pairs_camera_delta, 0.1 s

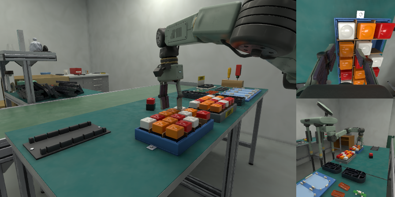R 90 23 639, 8 99 14, 76 3 -65, 52. Base. Camera 241, 0 -98 -21

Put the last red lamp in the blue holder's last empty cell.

position x=-6 y=-18 z=+17 rotation rx=+0.1 ry=-2.5 rz=+0.0 | base forward=+0 left=+0 turn_left=+0.0
